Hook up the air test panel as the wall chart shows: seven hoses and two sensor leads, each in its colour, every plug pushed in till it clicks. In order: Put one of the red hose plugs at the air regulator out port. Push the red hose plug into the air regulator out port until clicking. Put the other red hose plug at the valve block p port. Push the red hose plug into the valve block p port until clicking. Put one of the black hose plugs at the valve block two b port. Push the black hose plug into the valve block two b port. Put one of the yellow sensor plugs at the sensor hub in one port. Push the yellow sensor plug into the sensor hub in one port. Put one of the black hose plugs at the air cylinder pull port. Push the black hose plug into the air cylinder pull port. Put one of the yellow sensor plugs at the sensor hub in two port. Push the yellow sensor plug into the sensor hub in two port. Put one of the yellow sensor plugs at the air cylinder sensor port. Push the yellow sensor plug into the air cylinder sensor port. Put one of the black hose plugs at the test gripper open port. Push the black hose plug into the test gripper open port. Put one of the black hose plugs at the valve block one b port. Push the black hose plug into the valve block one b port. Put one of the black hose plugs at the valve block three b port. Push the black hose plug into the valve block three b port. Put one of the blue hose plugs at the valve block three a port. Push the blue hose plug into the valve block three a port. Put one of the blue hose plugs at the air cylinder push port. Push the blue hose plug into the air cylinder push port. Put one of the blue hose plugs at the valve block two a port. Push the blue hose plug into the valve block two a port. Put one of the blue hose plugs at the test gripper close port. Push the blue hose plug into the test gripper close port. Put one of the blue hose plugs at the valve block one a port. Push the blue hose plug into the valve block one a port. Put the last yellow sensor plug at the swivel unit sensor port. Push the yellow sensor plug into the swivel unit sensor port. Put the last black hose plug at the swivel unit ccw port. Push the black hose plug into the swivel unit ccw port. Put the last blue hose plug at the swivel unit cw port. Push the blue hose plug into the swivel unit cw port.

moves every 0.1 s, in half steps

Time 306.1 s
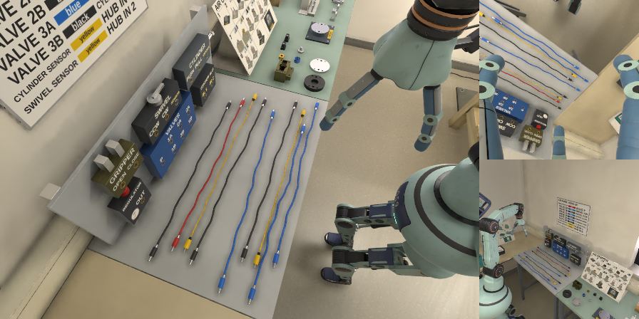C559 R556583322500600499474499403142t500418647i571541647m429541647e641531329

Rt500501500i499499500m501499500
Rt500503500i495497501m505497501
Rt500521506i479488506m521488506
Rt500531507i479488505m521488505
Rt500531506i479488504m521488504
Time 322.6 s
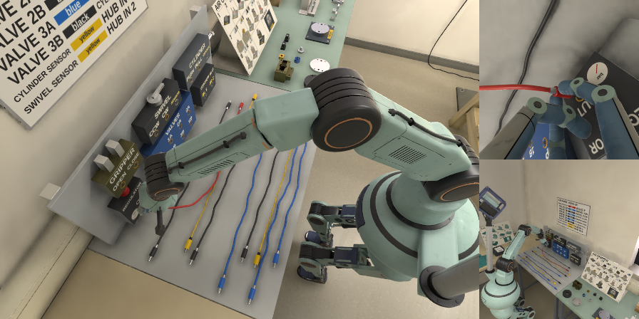C559 R443680321467594512412465531017t500528602i511501643m489502643e541582323

hold
hold
R496500501
R491500503
R490500504
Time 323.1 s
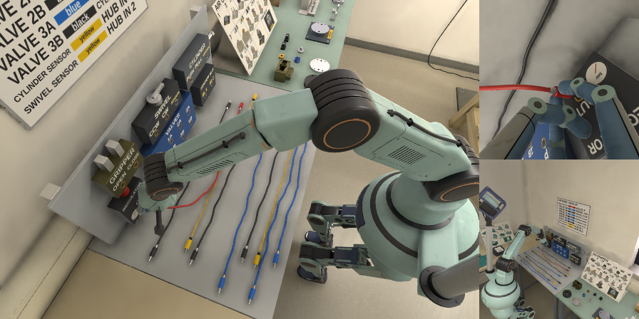C559 R442680322467594511412465531018t500528601i511501643m489502643e540583323

R490500504
R490500504
R490498504
R490500504501500501500
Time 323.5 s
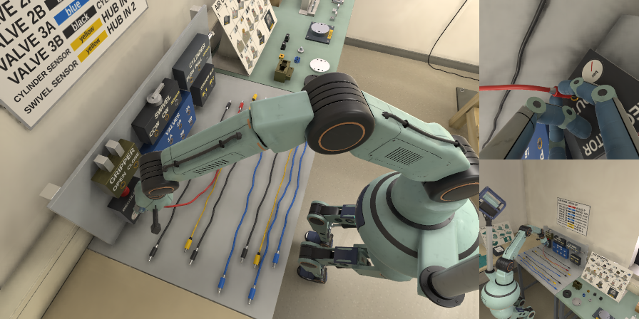C559 R440680322467594511412465531018t500528601i511501643m489501643e539584323

R490500504503500506500
R490500501503500509500
R494500500503500509500
R500500500503500506500
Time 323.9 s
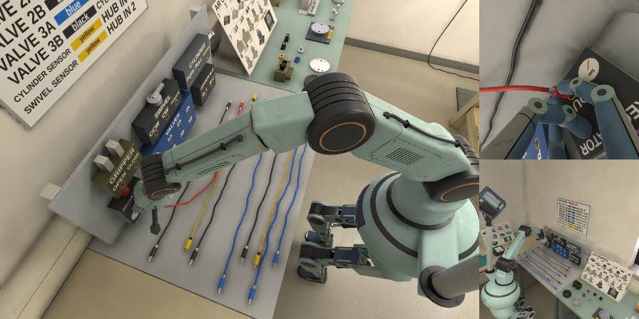C559 R439680323463592513413461531018t500528601i511500642m488500643e540584323

R504500499501500504500
R504500499
R501500499501500501500
R501500499
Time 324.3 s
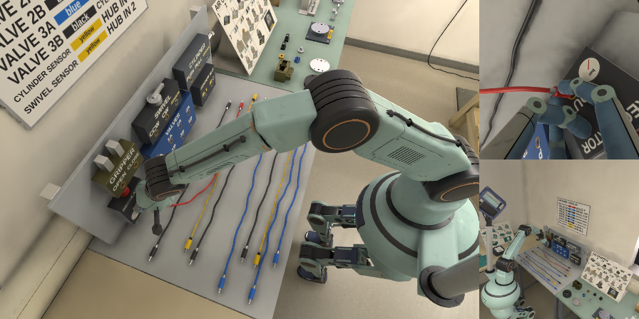C559 R439680323461591514414458531018t500528601i511501643m489501643e540583323

hold
hold
Rt500501501i508505499m492505499
Rt500500499
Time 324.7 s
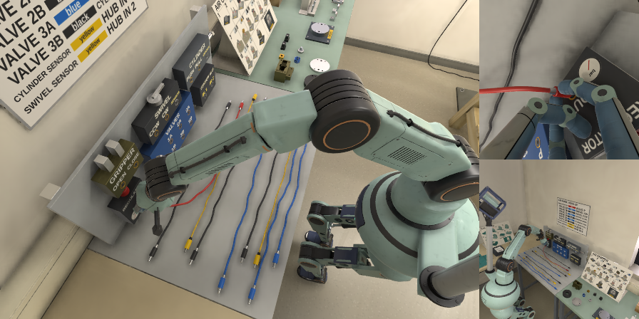C559 R440680322461591514414458530019t500528602i511502643m488502643e540582322

Ri509504499m491505499
Ri509505501m491505501
Ri502504503m498503503
Ri498503504m502502504
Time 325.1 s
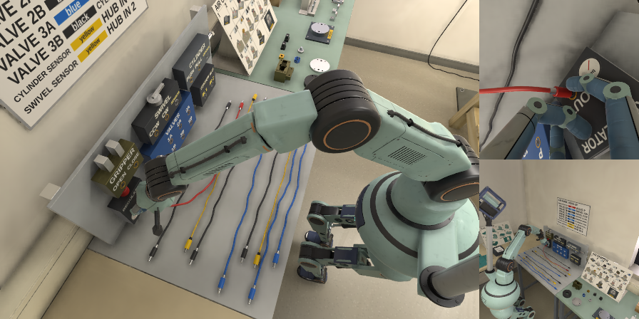C559 R440680322461591514414458530033t500528601i521508643m478508643e540582322

Rt500500501i496501503m505501503
Rt500501502
Ri498500501
hold
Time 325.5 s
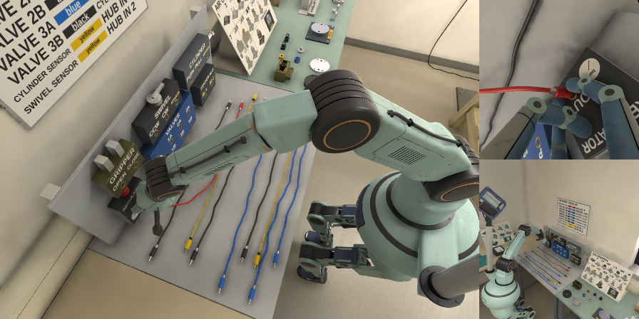C559 R440680322461591514414458530029t500529602i517509646m483509646e540582322

hold
R511502498
R523502492
R522502491
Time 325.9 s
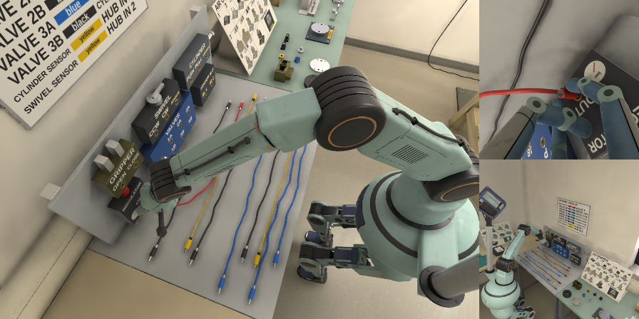C559 R443681321461591514414458530029t500529602i517509647m483509646e542581322

R513500493
R506502497
hold
hold
hold
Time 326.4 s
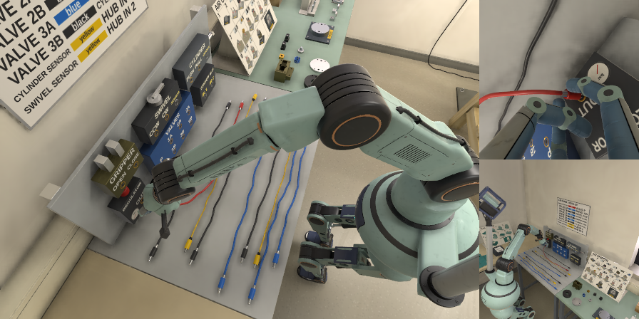C559 R444681321461591514414458530029t500529602i517509647m483509646e543579322

Ri490495499m509495500
hold
Ri490495499m510494499
Ri494497499m507496499
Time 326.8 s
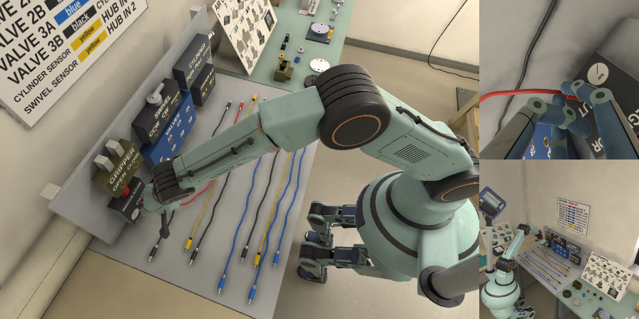C559 R444681321461591514414458530018t500529603i510505647m489505647e542579322

Ri490495497m511495496
Ri487494495m515494494
Ri484494493m517494491
Rt500499499i481494490m520494488
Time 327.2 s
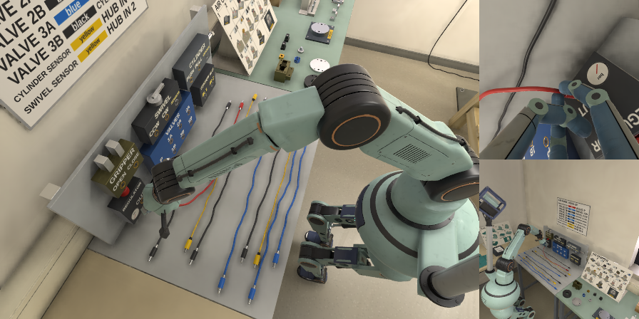C559 R444681321461591514414458530016t500529603i509503648m491503648e542579322

Rt500499498i480495488m520495488
Ri481497489m521497488
hold
hold
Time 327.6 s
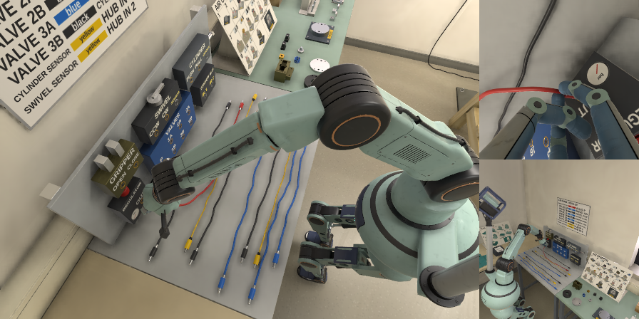C559 R444681321461591514414458530015t500528601i509503647m491504648e542579322

hold
R496500501
R491500503
R486500505
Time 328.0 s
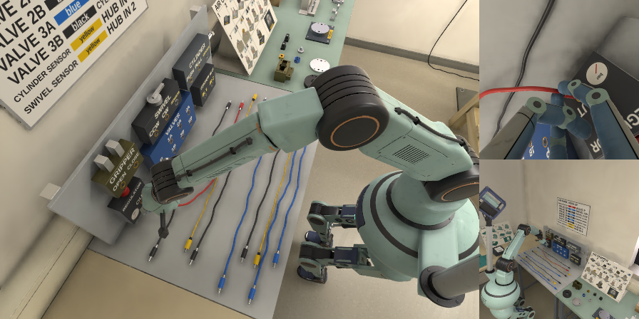C559 R443681321461591514414458531014t500528601i509501647m491501647e542580322

R480500508
R477500508
R476498509t500500499i494509499m507508498
R477500508i493514500m508513499
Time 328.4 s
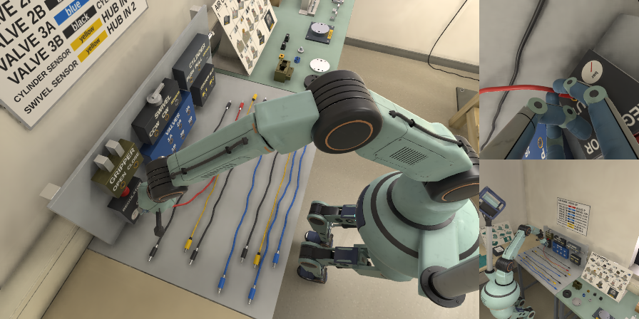C559 R440680322461591514414459530016t500528600i509495644m491495645e541582322

R478500509i494515501m507514500
R481502509t500500501i494515501m509513500
R481500509
Rt500501502i494515502m509513501
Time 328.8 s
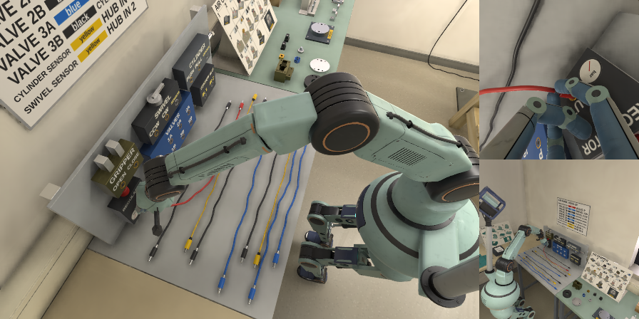C559 R440680322462591514414459530016t500528601i510496644m491496644e540584322

R483500508
R490500504
R500502500
R510502496
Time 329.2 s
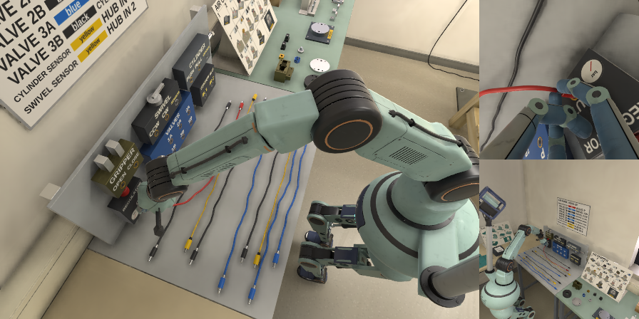C559 R441680322461591514414459530016t500529602i510501647m491501647e541582322

R516502493
R510500496t500499499i493501498m504501498
Ri489495494m507496494
Ri488492493m509492493
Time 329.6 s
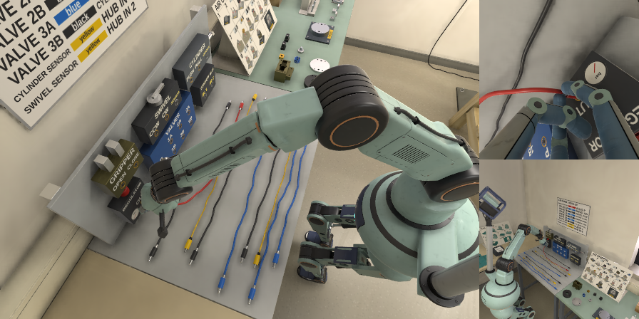C559 R443680321461591514414458530017t500528601i509506648m490506647e542580322

Rt500500501m512490491
Ri503503498m498500497
Ri508507499m492505499
R504500499i507507499m492507499
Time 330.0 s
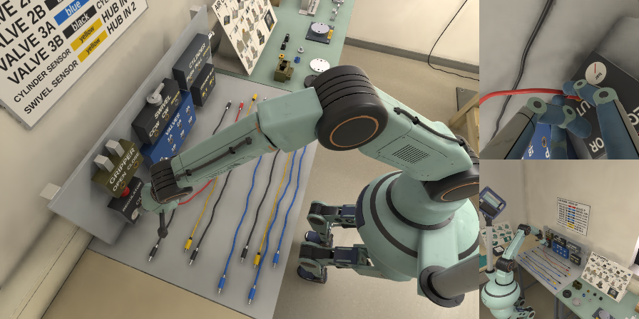C559 R443681321461591514414458530023t500528602i513509646m487506645e542580322

Ri510507501m490508502
Rt500500499i505502501m495504502
Rt500500498i502499500m499501501
Ri499498500m501499500
Ri499498500
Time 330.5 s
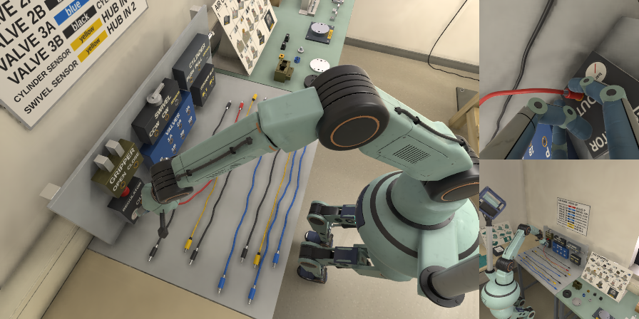C559 R443680321461591514414458530031t500528600i518511647m481511646e542580322

Rt500500501
hold
Rt500500502
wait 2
R516484496
R534466496
R555456512500508500500
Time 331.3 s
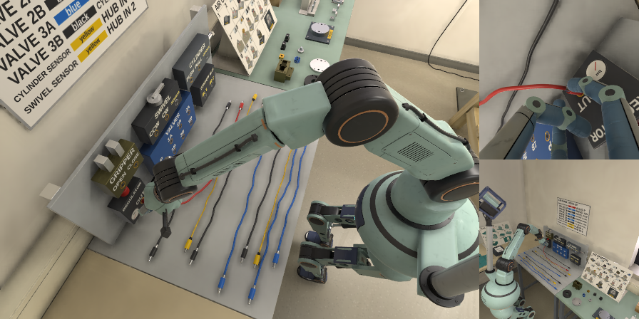C559 R446677321461591514414458530031t500528602i518510647m481511646e545576322

R565458535499518499500
R566466559497528497500
R561478577499534496500
R555488588499538496500
